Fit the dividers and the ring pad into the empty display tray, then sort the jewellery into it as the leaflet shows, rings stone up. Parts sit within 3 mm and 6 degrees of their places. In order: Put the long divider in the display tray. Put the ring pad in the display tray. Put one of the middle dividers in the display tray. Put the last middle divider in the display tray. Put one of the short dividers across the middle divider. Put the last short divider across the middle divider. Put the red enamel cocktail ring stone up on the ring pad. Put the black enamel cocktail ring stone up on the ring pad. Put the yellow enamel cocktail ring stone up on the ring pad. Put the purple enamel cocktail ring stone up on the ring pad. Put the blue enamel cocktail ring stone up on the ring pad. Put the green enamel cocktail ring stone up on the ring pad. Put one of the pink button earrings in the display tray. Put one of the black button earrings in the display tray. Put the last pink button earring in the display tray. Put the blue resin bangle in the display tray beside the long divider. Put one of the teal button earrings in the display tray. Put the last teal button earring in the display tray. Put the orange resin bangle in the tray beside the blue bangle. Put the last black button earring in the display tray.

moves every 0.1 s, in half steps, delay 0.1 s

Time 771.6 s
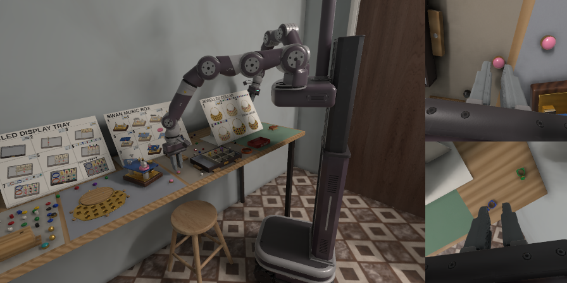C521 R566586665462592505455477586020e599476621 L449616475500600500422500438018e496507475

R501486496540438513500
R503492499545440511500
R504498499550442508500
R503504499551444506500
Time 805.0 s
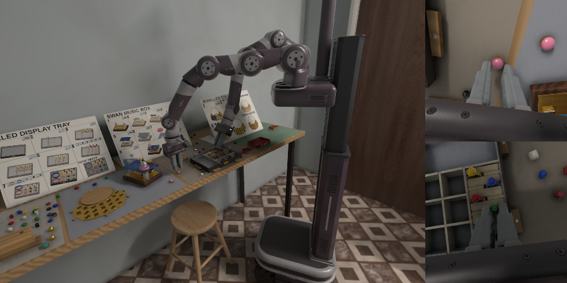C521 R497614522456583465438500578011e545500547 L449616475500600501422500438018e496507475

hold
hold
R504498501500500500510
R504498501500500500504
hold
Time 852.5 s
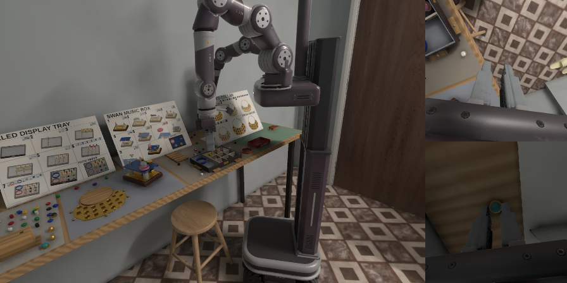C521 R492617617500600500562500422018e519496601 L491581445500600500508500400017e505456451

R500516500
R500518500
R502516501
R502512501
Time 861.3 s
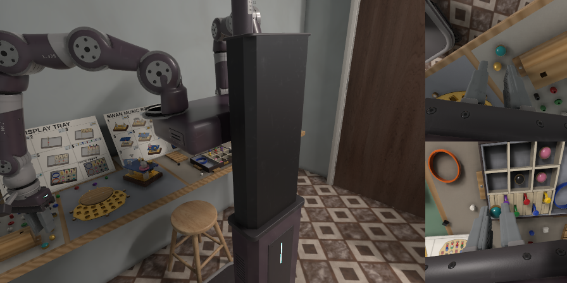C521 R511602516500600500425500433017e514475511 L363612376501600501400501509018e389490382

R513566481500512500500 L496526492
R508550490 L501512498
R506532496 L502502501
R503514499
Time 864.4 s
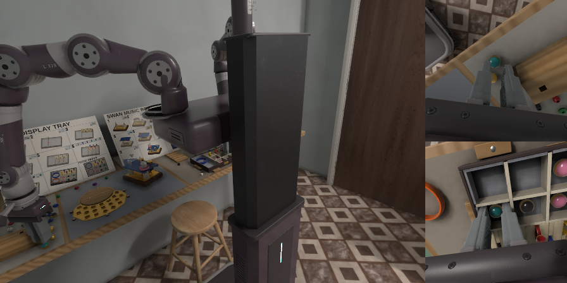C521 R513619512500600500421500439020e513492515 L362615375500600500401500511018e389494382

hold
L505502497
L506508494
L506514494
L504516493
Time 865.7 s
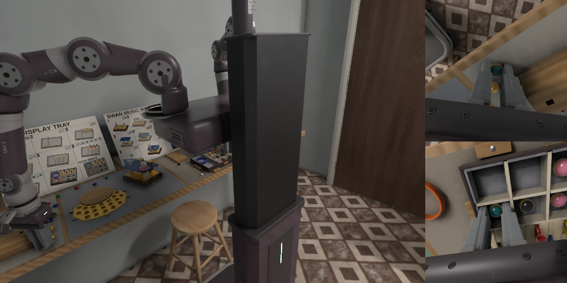C521 R513619513500600500421500439020e513492514 L362620374500600501401500511017e389498380

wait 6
L502500501
hold
hold
hold
Re499498508 Le490500499
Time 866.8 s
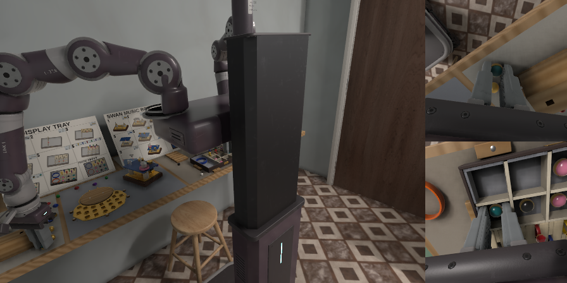C521 R513619513500600500421500439020e513492514 L362620374500600501401500511017e389498380

Re493502523
Re487502532 Le500500500
Re486502537
Re487504534
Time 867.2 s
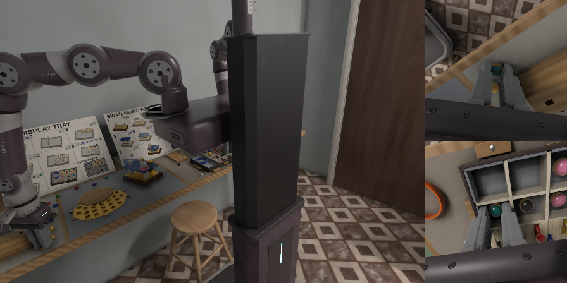C521 R513619513500600500421500439020e511492519 L362620374500600500401499511017e388498380

Re487508532
Re487508534
hold
Re487504534
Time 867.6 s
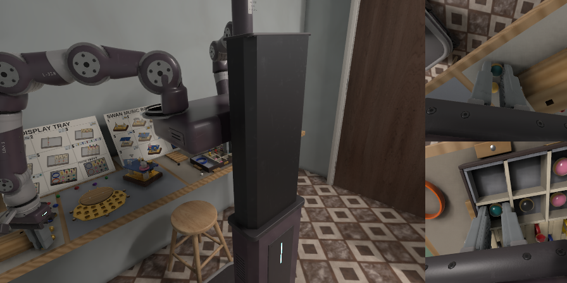C521 R513619513500600501421500439020e511492519 L362620374500600500401500511017e388498380

hold
R504500499500500500497 L504494501
R504498499 L507476504
R504490499 L517460512500498500500
R504478499 L539456528500496500500
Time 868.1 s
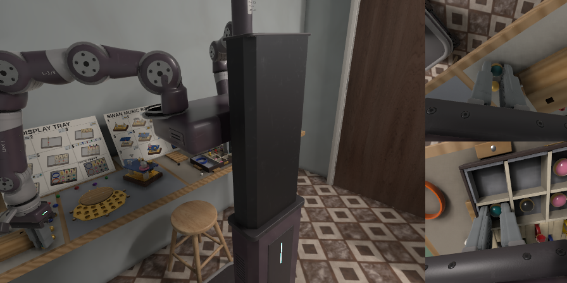C521 R513618513500600501421500439017e511491519 L363617374499600500401499511017e388493381

R513464500500502500500 L559460545500492500500
R530450504500508500500 L574472558501490498500
R546446507499512502500 L579482562499490497500
R557458506500514500500 L569488552499490497500
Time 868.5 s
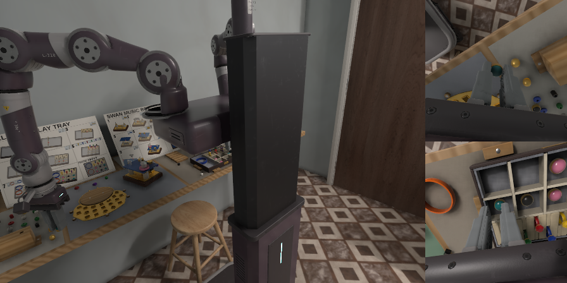C521 R517610513499600501419500442017e518481519 L376610385499600500400499505017e389484389

R561468507498516499500 L559490545500492500500
R563470506498518499500 L557492544502492501500
R579464509501520498500 L569490554503490499500
R592458514501524498500 L579490562501490498500
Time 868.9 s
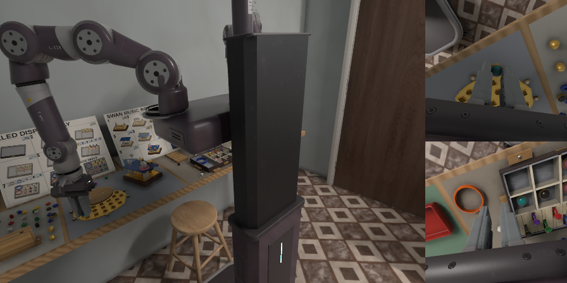C521 R530602515499600500412499452017e533474519 L389608396499600500400499498017e390481398

R601456514500526500500 L586490566500490500500
R601456512498526499500 L588490567500488500500
R601456512499528497500 L588490567500488500500
R599456513499526497500 L584492565503488499500
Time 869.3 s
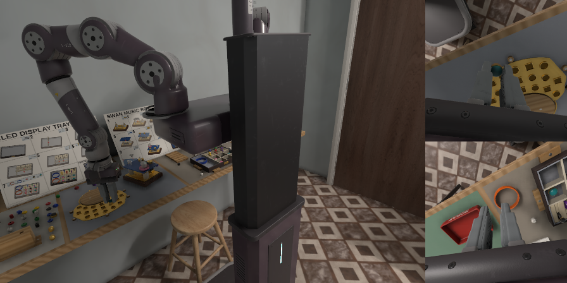C521 R551593518499600500405499470017e554464515 L407607411499600499401499489017e394482417

R596456515499526497500 L584494565503488499500
R588458514500524500500 L580494564503490499500
R565468513500518500500 L567496552501492498500
R542482506500510500500 L550498540503492499500
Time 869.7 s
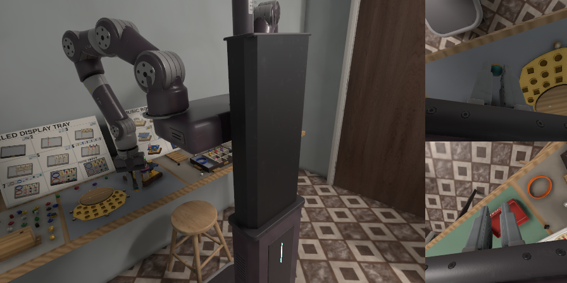C521 R570584521500600500401500487017e565458508 L424605425499600500402499481017e406483441

R532488498501508498500 L544498533503494499500
R521488499500506500500 L546498538500494500500
Re529486541 L563498552500490500500
Re524488544 L577498565503488499500
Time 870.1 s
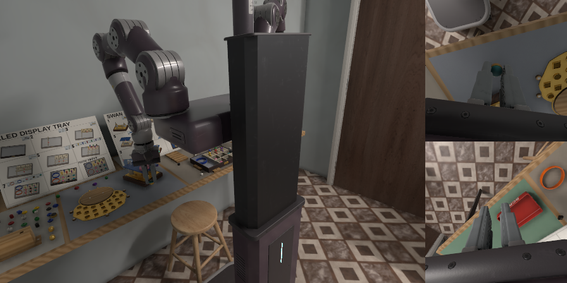C521 R576582522499600500400499492017e568457506 L435605434499600499403499475017e422484458

Re523490545 L583496569503488499500
Re524490544 L581498569501490498500
Re524490544 L581498567501490498500
Re524490544 L581500567503488499500
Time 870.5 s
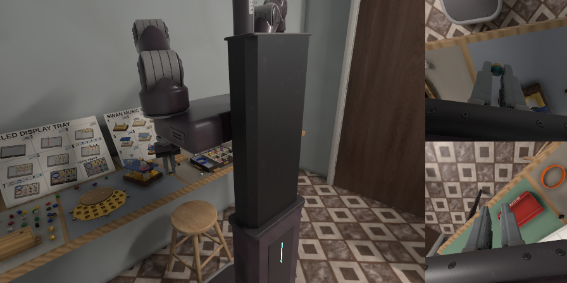C521 R576582522499600500400499492017e568457506 L453604449499600499406498467017e453481470

Re524490544 L583500569503488499500
Re524490544 L584500572501488496500
Re524490544 L584500572501488496500
Re524490544 L582500571501488498500
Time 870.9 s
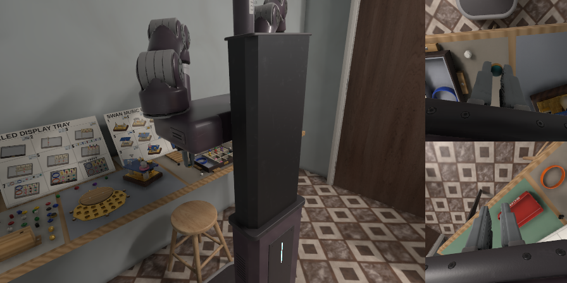C521 R576582522499600500400499492017e568457506 L471604464499600500409499458017e475478471

Re524490544 L583502569501488498500
Re525490544 L576502565501488498500
Re525490544 L561500552501492498500
Re525490544 L549500543503494499500
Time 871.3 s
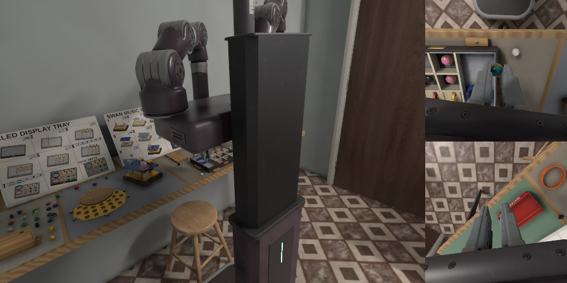C521 R576582522499600500400499492017e568456506 L488605478500600499413499451017e487479470

Re525490544 L544500540502494501500
Re525490544 L553502545502492501500
Re525490544 L567504558502490501500
Re525490544 L580506564500488500500
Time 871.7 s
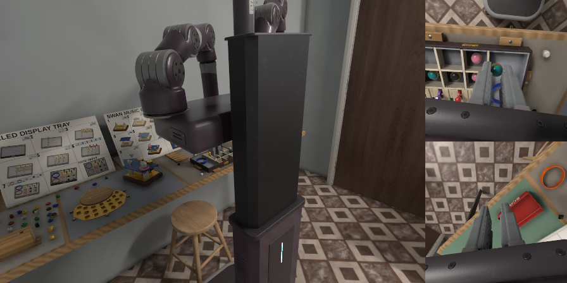C521 R576582522499600500400499492017e568456506 L499605488499600500416499446017e494482469

R500498500 L583506567501488498500
Re525490544 L573512560501490496500
Re525490544 L556522546501492498500
Re525490544 L535528528503496499500
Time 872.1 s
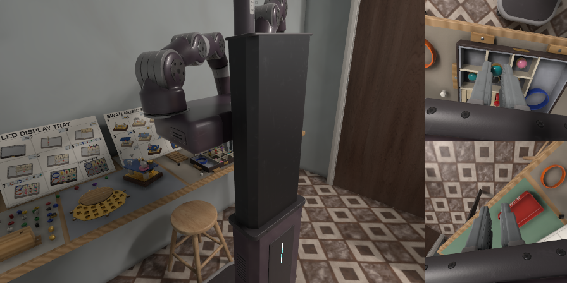C521 R576582522499600500400499492017e567456506 L516608502499600499421499439017e501493470

Re525490544 L515528511
Re525490544 L504520501
Re525490544
Re525490544 L499502497
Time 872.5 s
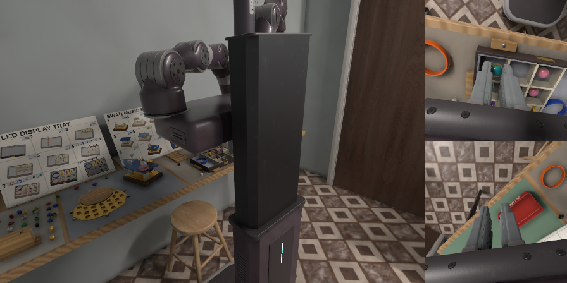C521 R576582522499600500400499492017e567456506 L519613504499600500421500438017e502498470

Re525490544
Re525490544
Re525490544
Re525490544
Re525490544
Re525490544
R497498497 L497498497
Re525490544 L495498496
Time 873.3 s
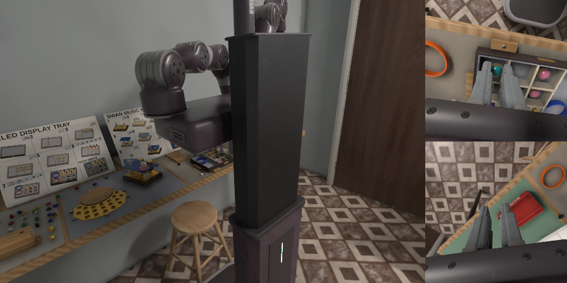C521 R576582522499600500400499492017e567456506 L519613504500600500421500438017e502498470

Re525490544
Re525490544 L499498497
Re525490544
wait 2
L501500504500498500500
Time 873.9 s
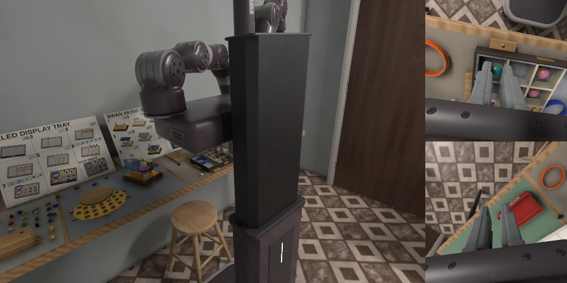C521 R576582522499600500400499492017e567456506 L519613504500600500421500438017e502498470

L503502511
L503506509501500498500
L501508503
L499512497
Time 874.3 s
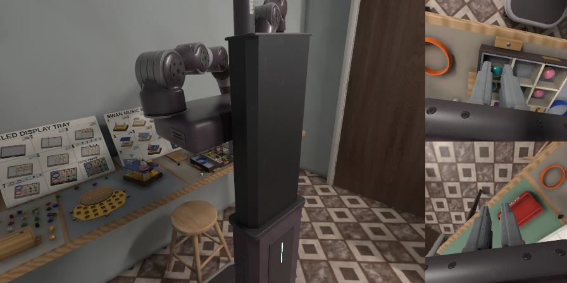C521 R576582522499600500400499492017e567456506 L519615506500600500422500438017e501500470

L499514497
L499516497
L499514497
L499508497
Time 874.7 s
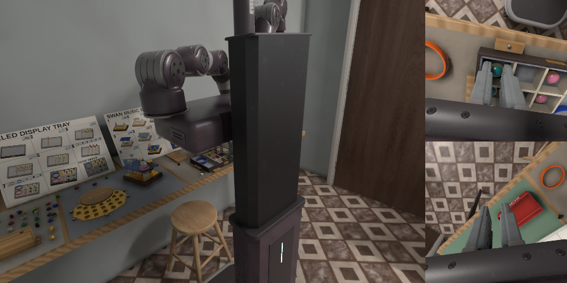C521 R576582522499600500400499492017e567456506 L519618506500600500422500438017e501504470

hold
hold
L501498498500500500510
L501498498500500500504
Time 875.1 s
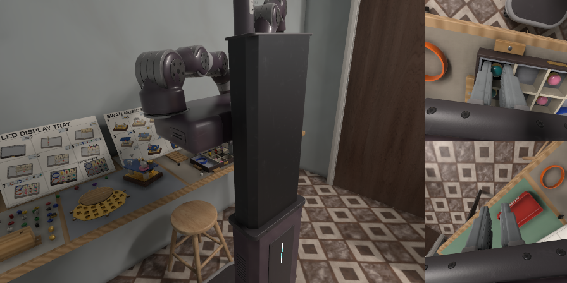C521 R576582522499600500400499492017e567456506 L519619506500600500422500438023e501504470

hold
L499494497
L499492497
hold
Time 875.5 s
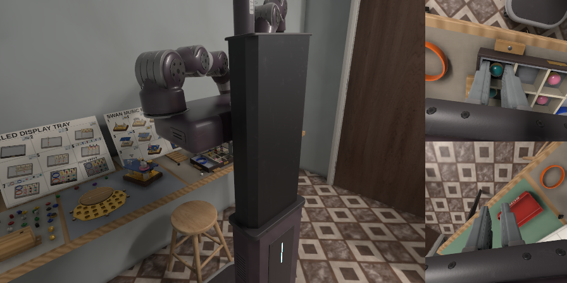C521 R576582522499600500400499492017e567456506 L519618506500600500422500438021e501503470

L499496497
hold
hold
L501496498500500500496
